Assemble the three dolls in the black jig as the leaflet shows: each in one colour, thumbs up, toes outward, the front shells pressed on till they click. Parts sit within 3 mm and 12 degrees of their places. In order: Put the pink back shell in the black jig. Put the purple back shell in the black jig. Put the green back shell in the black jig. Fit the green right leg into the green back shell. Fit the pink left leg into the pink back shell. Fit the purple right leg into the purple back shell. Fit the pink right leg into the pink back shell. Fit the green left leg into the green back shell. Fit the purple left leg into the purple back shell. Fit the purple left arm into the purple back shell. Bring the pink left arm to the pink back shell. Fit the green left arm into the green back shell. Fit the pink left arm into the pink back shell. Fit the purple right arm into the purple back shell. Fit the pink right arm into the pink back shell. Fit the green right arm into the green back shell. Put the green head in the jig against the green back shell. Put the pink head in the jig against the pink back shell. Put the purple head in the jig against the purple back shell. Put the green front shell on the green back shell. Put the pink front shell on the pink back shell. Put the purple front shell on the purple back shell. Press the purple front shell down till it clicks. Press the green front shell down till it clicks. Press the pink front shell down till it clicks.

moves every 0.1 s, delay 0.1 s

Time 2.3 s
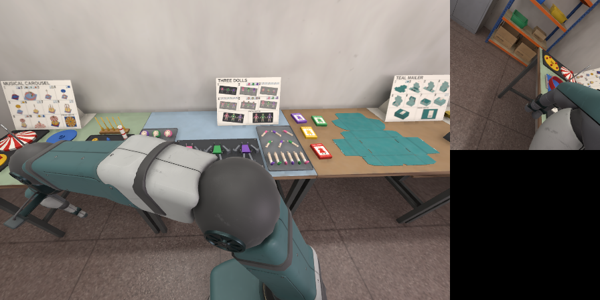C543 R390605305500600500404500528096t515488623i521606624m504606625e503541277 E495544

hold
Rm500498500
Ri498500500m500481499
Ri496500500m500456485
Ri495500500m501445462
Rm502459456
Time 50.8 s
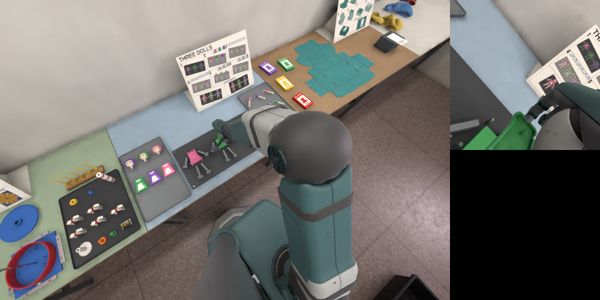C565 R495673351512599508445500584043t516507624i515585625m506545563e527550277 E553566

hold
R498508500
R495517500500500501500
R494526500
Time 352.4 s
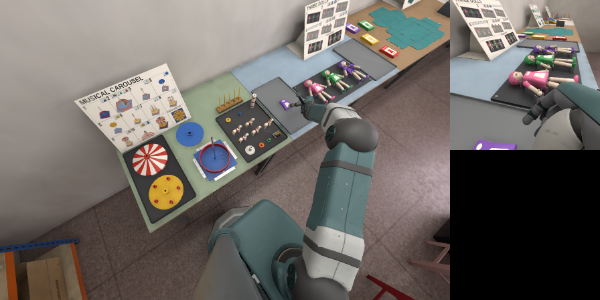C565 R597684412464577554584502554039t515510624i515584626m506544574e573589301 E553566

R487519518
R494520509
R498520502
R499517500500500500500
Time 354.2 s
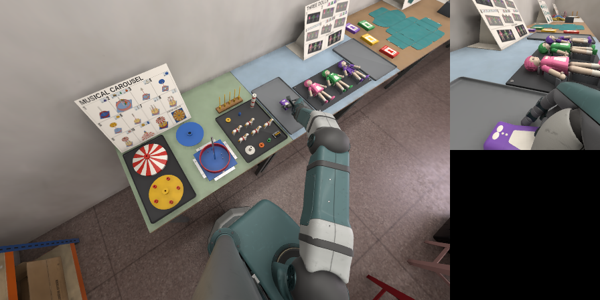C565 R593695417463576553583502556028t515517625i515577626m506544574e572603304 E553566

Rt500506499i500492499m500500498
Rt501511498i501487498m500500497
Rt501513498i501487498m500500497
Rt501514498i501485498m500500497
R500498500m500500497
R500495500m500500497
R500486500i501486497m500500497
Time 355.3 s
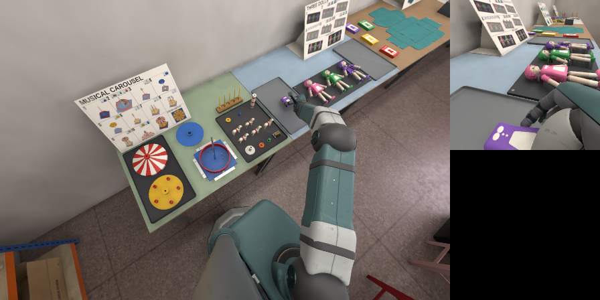C565 R591685417462576553583502556027t515518624i515575625m506544566e570592303 E553566

R459466503500494500500
R459472503500494500500
R467480502500495500500m500501499
R479488501
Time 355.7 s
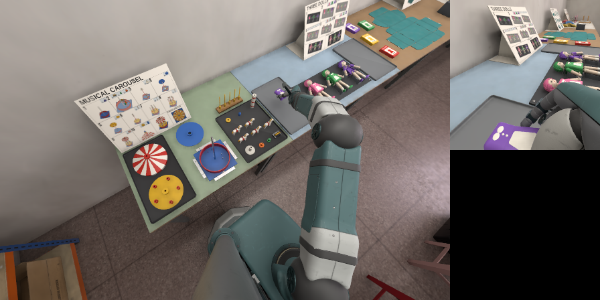C565 R576672418459576550578501563027t515518624i515575625m506544563e564582301 E553566

hold
hold
hold
hold
Rt500514498 B504500499
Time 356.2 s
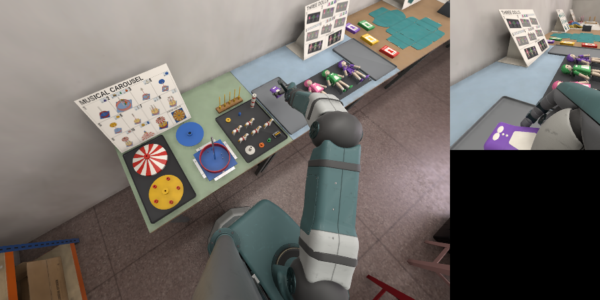C565 R572670418458576549577501564027t515518624i515575625m506545563e563581301 E553566

B511500498
B520500497
B528500495
B536500493
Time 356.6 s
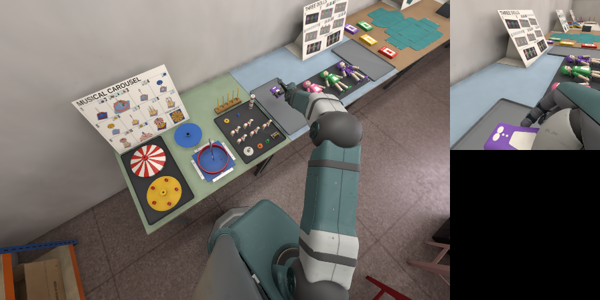C565 R573670418458576549577501564027t515518624i515575625m506545563e564581302 E553566

R500500500 B544500492
B550499491
B557499490
B562499491
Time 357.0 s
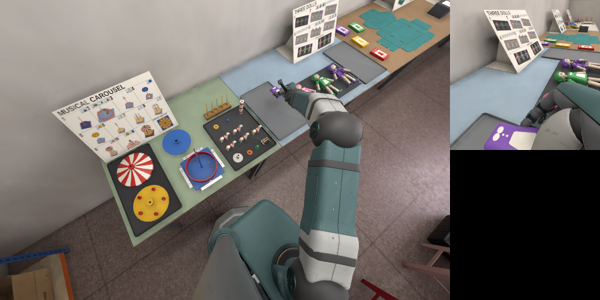C565 R573670418458576549577501564027t515518624i515575625m506545563e566581302 E553566

B567500492
B570499490
B573499488
B575499488
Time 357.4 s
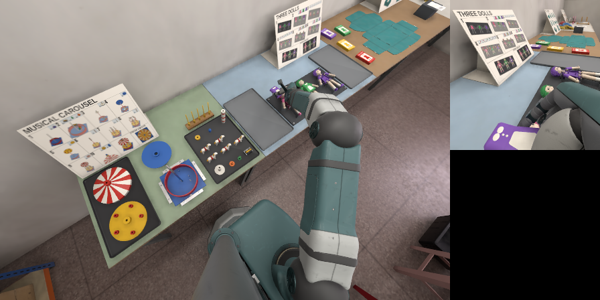C565 R573670418458576549577501564027t515518624i515575625m506545563e566581303 E553566

B576499490
B576499489
B575499489
B573499489
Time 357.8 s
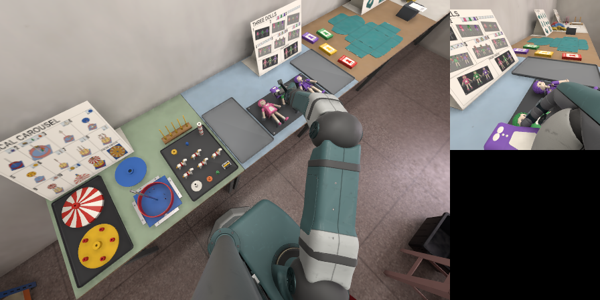C565 R572670418458576549577502564027t515518624i515575625m506545563e566581303 E553566

B569499489
B565499491
B560500492
B555500492
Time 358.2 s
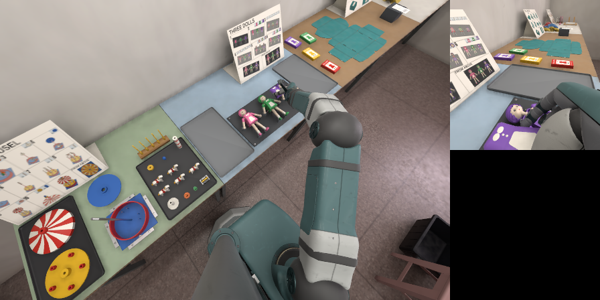C565 R572670418458576549577502564027t515518624i515575625m506545563e565581302 E553566

B549500492
B542500492
B535500495
B526500496
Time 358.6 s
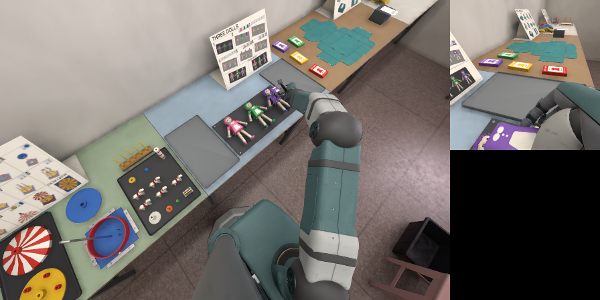C565 R572670418458576549577502564027t515518624i515575625m506545563e562581300 E553566

B518500497
B509500498
hold
hold
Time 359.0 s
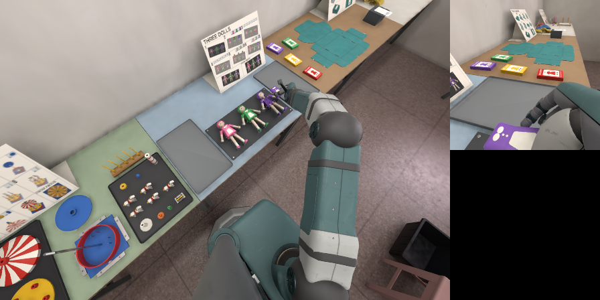C565 R572670418458576549577502564027t515518624i515575625m506545563e562581300 E553566

hold
hold
R499501500500500500500
R494504500
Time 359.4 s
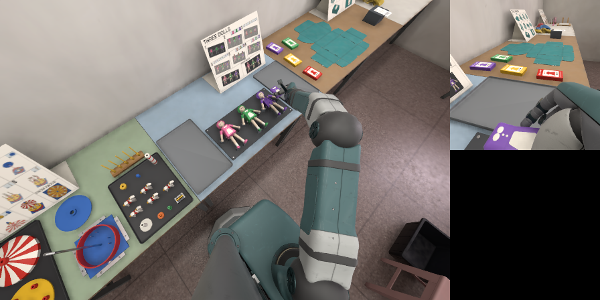C565 R572670418458576549577502564027t515518625i515575625m506545563e562581301 E553566

R489509501500499501500
R484516501500499502500
R482522501
R487524500500499501500
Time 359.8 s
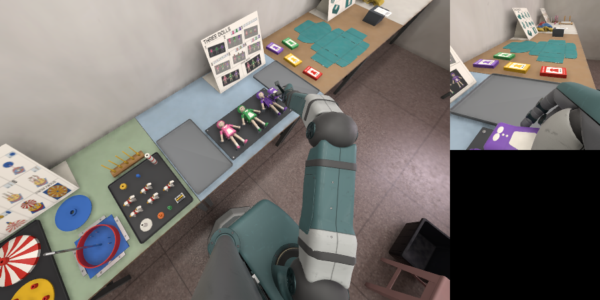C565 R567675418456575549576503565027t515518624i515575625m506545563e560585302 E553566

R494522500
R498517500
R499511500
R500505500501500500500
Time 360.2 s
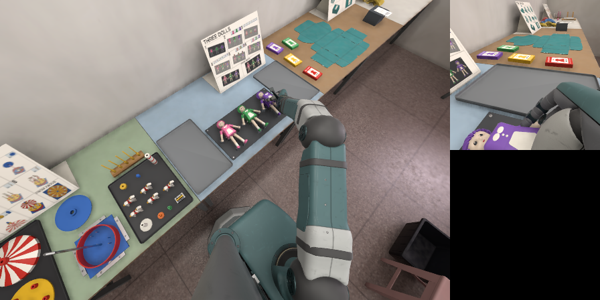C565 R565683419455575548576503565027t515518625i515575625m506545563e560590304 E553566

hold
hold
R500499500
hold
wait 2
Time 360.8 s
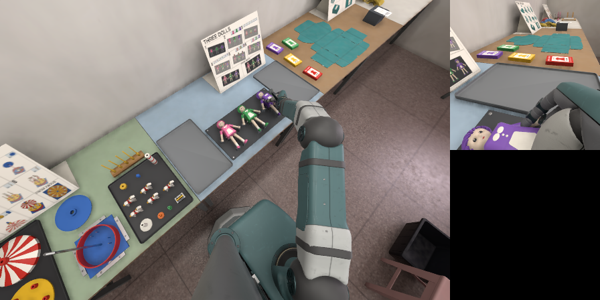C565 R565684419455575549576503565027t515518625i515575625m506545563e560590304 E553566

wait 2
R501501500
R501503500499500500500
R500506500
R500507499499500501500
R500506499
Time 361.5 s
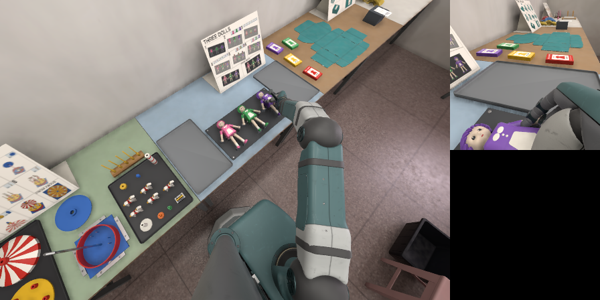C565 R565686418455575548576504565027t515518625i515575625m506545563e560592304 E553566

R500504500
R500502500500500500500
hold
hold
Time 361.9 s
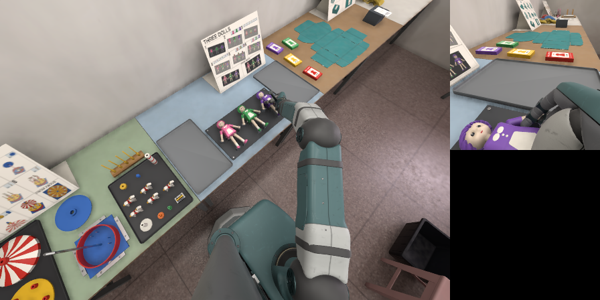C565 R565687419455575548576504565027t515517625i515575625m506545563e560593305 E553566

hold
hold
R500501500
hold
hold
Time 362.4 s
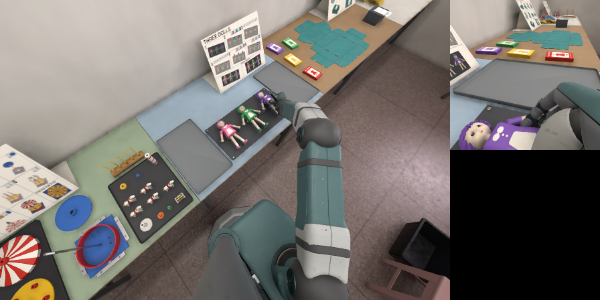C565 R565687419455575548576504565028t515517624i515575625m506545563e560593305 E553566

Rt500511498i501491499
Rt500504500i500497500
Rt500499500i500501500
Rt500497500i500503500
R500501500t500496500i500504500
hold
Rm500500501
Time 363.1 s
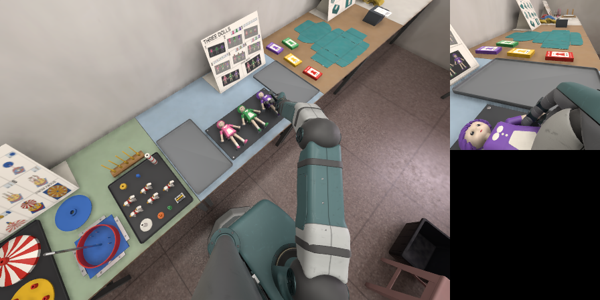C565 R565688418455575548576504565034t515513625i515580626m506545563e560593305 E553566

Rm500499505
Rm500500506
Rm500500506
R500499500m500500506
R500496499t501501500m500499505
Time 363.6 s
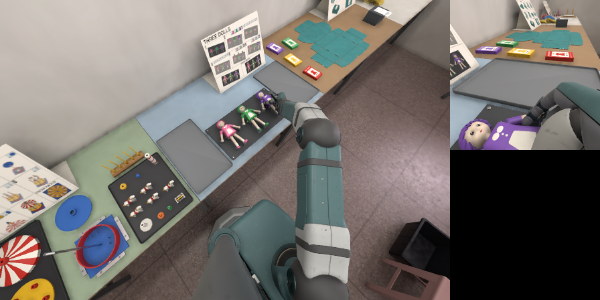C565 R565687418455575548576504565035t515512625i515580626m506544569e560593305 E553566

R500491499
R500481499m500500502
R500474499
R499473500
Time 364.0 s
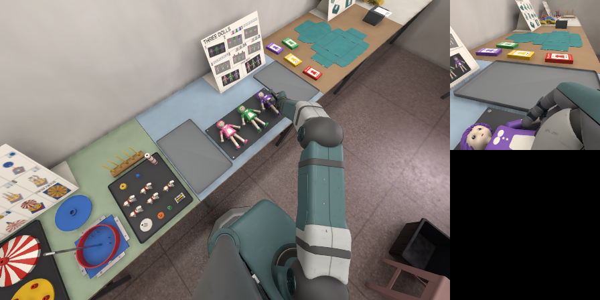C565 R565682418455575548576504565034t515513625i515580626m506544574e560588303 E553566

R499478500
R500488500
hold
hold
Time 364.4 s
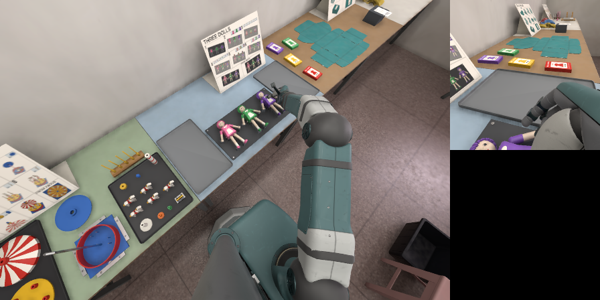C565 R565675418455575548576504565034t515513625i515580626m506544574e560584302 E553566

hold
Rt504502500i500504500m500500501
Rt530518498i501522497m499499515
R500499500t550541485i505542489m497529545
Rt548561468i508551477m497581544
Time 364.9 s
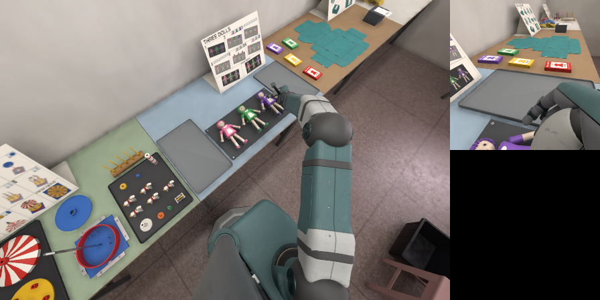C565 R565675418455575548576504565031t534522625i515594625m506542584e560584302 E553566

Rt519569456i508537478m499602514
Rt487557460i507520485m501577486
Rt485530479i504509492
Rt491508495i501500500m500507494
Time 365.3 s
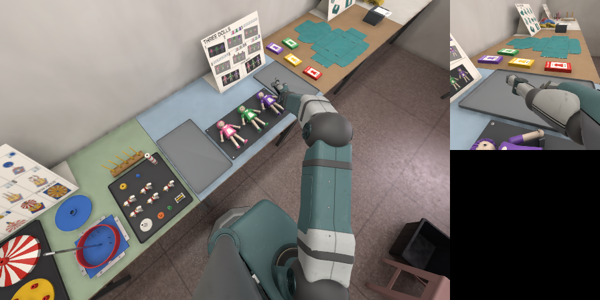C565 R565675418455575548576504565029t563598579i525640601m504644611e560584302 E553566

Rt501492506i494478518m499481511
Rt495478512i491446528m499433515
Rt484466511i492420521m501404483
Rt470458501i497434508m503422457
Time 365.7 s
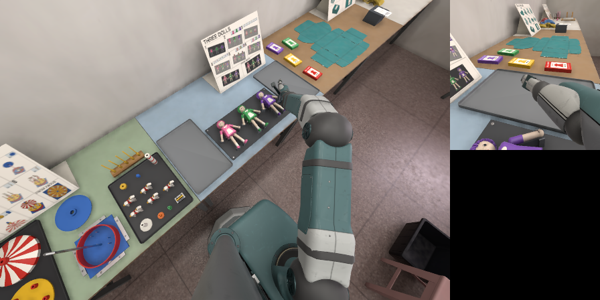C565 R565675418455575548576504565000t555588586i518605624m503602625e560584302 E553566

Rt471464493i500465498m502463457
R500500500t480476494i500493499m501492479
Rt489488497i500496499m500498493
Rt496497498i500497499m500500495
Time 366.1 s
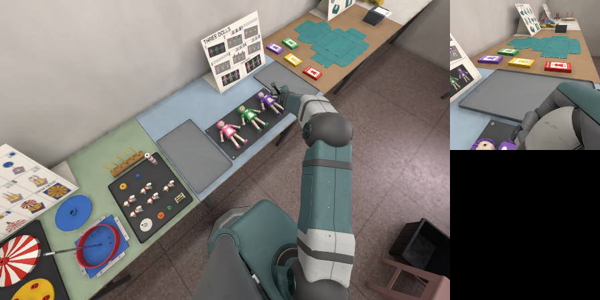C565 R565675418455575548576504565000t525547583i516554626m506544579e560584302 E553566

R500500500500499499500t497498498i501495499
R500500500500497496500
R499500501500493492500
R498500502500490488500
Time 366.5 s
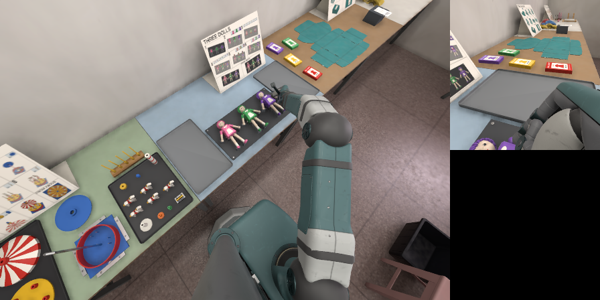C565 R565675418456577546574502567000t521545581i517548625m506544575e560584302 E553566

R498500502500488485500
R498500502500487484500
R498500501500488484500
R498501501500488484500
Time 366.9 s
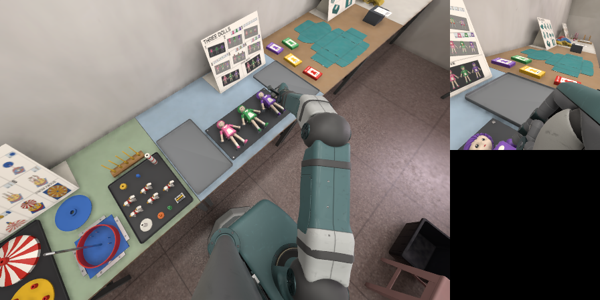C565 R564675419466585540560488579000t521545581i517548625m506544575e559585302 E553566

R498501502500488484500
R497501502500488484500
R497500501501487484500
R497500501501488483500
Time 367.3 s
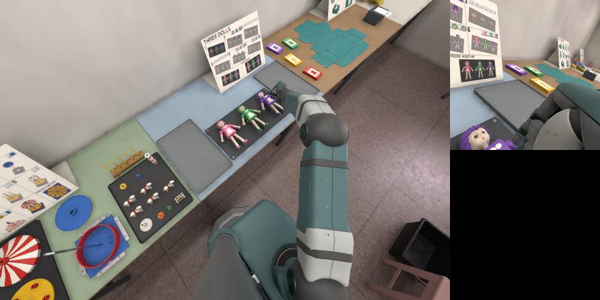C565 R564676419478591536544477587000t521545581i517548625m506544575e559585303 E553566

R498502501500488484500
R498504501500490486500
R499508501500492490500
R499512500500496494500
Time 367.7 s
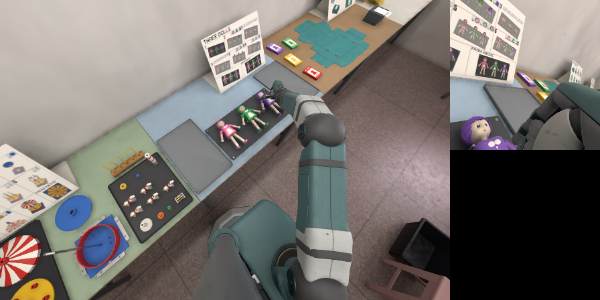C565 R564677420494594534521468592000t521545581i517548625m506544575e558587303 E553566

R500514500
R500513500
R500508500501500500500
hold
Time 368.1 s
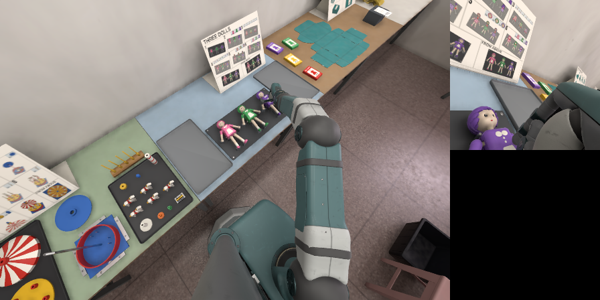C565 R564683420496594533518468593000t521545581i517548625m506544575e558591304 E553566

hold
hold
R500501500
R500503499
R500505499
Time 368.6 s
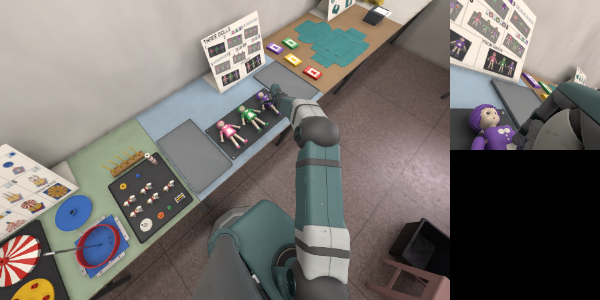C565 R564683420496594534518467593000t521545581i517548625m506544575e558591304 E553566

R500506499
R500506499i500499500
R500508498i500499500
R500510498
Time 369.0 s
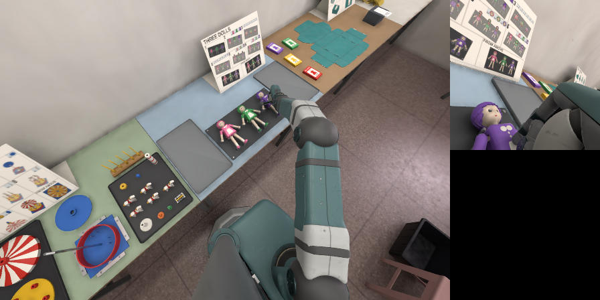C565 R564684420496594535518466593000t521545581i517548625m506544575e558592305 E553566

R500512498
R500515498
R500517498
R500519498
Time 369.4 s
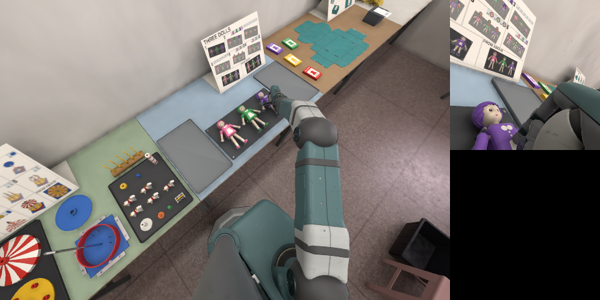C565 R564685420497593536518465592000t521545581i517549625m506544575e558592306 E553566

R500521498i500498499
R501502502499500500500i500497499
R501502502498500500500
hold
